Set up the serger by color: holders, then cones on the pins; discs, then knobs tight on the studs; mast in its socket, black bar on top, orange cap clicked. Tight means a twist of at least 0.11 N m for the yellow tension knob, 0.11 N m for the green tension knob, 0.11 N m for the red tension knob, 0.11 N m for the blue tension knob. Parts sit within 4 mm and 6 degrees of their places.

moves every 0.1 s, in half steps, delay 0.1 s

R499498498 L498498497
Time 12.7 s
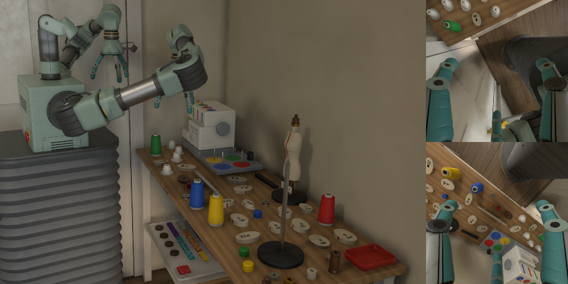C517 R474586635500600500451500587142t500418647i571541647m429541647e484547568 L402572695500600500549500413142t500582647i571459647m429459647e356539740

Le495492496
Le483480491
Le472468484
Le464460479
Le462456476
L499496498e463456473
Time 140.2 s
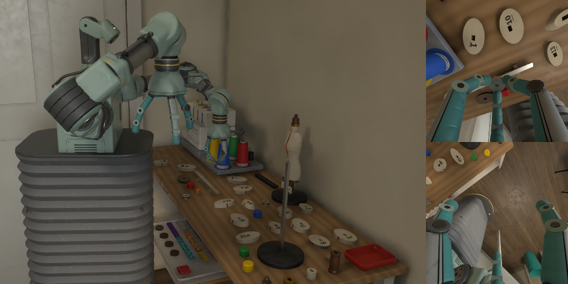C517 R474575518500600499437499422142t500418647i571541647m429541647e429552475 L508646670500600499546499411024t500519647i517490646m482490647e470570725

B493520512
hold
hold
hold
hold
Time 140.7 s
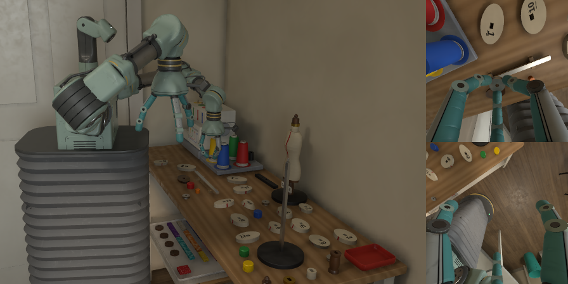C517 R476577521500600501438500421142t500418647i571541647m429541647e430553481 L506646674500600500547500412024t500519647i517490646m482490647e466570731

hold
hold
hold
hold
hold
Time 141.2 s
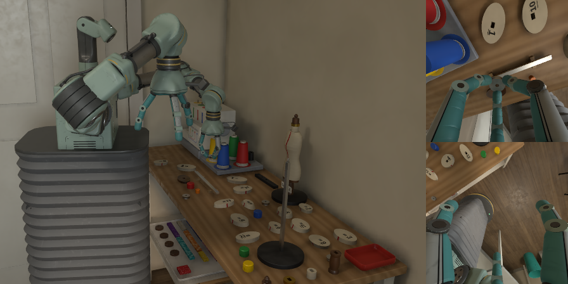C517 R475576522500600500439500421142t500418647i571541647m429541647e430553481 L505646675500600500547500412024t500519647i517490646m482490647e465570731

hold
hold
hold
hold
hold
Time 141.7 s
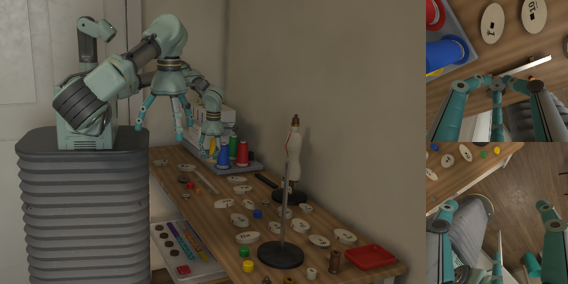C517 R475576522500600500439500421142t500418647i571541647m429541647e430553481 L505646675500600500547500412024t500519647i517490646m482490647e465570731

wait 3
L497466502500498500500
L497434507500496500500
L497394514500492500500
L494372525500490500500
L491364543500488500500
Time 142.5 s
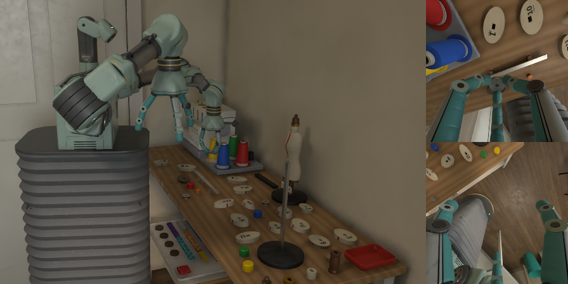C517 R475576522500600500439500421142t500418647i571541647m429541647e430553481 L505636676500600500550500413024t500519647i517490646m482490647e463563732

L488368566500486500500
L482394595500484500500
L480422619500484500500
L477450637500486500500
L476466647500486500500
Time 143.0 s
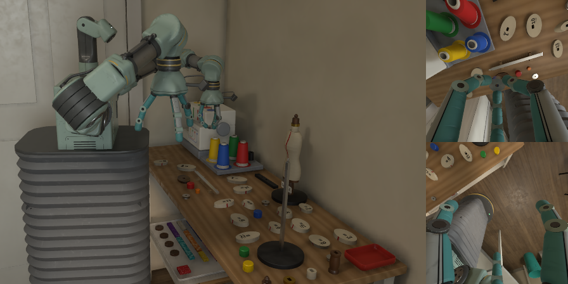C517 R475576522500600500439500421142t500418647i571541647m429541647e430553481 L503615691500600500558500418024t500519647i517490646m482490647e450554741

L476476650500488500500
L474480651500488500500
L476482650500488500500
L476482650500488500500
L476480650501488502500
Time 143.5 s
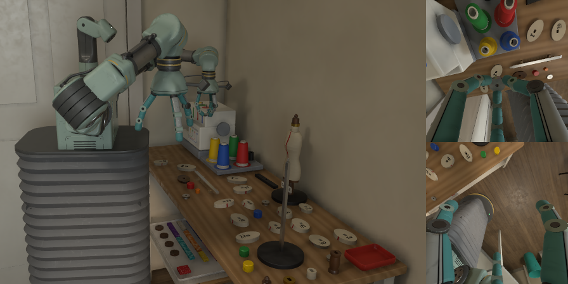C517 R475576522500600500439500421142t500418647i571541647m429541647e430553481 L498610719501600499564499423024t500519647i517490646m482490647e433555752

L476480650501488502500
L476480650501488502500
L476482650502488499500
L476482650502488499500
L476480650502488499500
